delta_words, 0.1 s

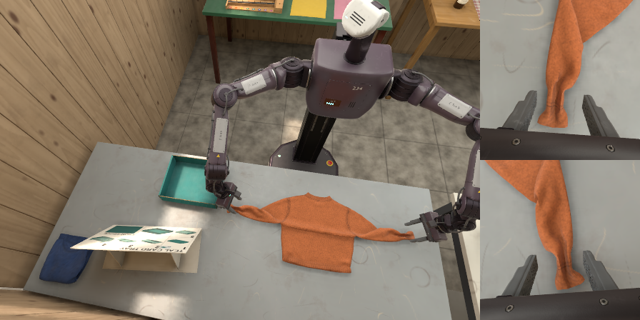R -50 1168 393, 40 90 -15, -35 0 -94, 59. L 705 1165 262, -42 91 -1, -2 0 100, 60. Base. Camera 1231, -2 88 47, 100 3 0

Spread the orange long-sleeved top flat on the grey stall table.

R right 8 up 28 near 1 tipaway 1 cw 4 tipleft 2 L left 8 up 29 away 2 tipaway 1 ccw 4 tipright 2 close 1 B500500500
